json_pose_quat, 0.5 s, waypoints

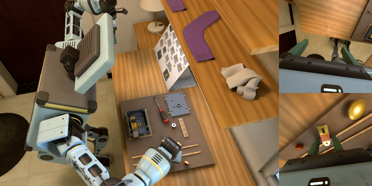R 501 -319 43, -1 15 -99, -94 34 6, 41. L 317 364 324, 0 0 -100, 0 -100 0, 110. Base. Camera 383 -764 1152, 2 63 -78, 99 -13 -7
{"right": {"position": [0.501, -0.319, 0.043], "rotation": [0.040, -0.569, 0.819, 0.062], "gripper": 0.041}, "left": {"position": [0.317, 0.364, 0.324], "rotation": [0.000, 1.000, 0.000, 0.000], "gripper": 0.110}, "base": [0.000, 0.000, 0.000]}

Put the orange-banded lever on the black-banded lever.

{"right": {"position": [0.502, -0.320, 0.042], "rotation": [0.039, -0.569, 0.819, 0.060], "gripper": 0.020}}
